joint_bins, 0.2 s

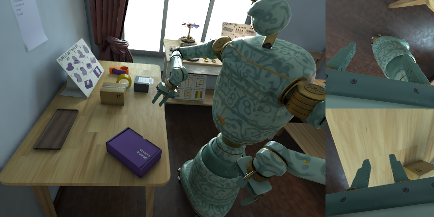R joints 48 60 -66 136 66 -108 23, 411 -255 893, 47 -10 -88, 87 -11 48, 39. L joints 90 89 -99 136 105 -82 69, 323 329 930, 7 -16 -98, -4 -99 16, 93. Torso joints 325. Base. Camera 746 528 1516, -34 -71 -61, -93 35 11

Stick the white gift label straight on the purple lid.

115 161 134 128 99 173 106 90 128 128 128 128 128 128 128 216 128 128 128 128
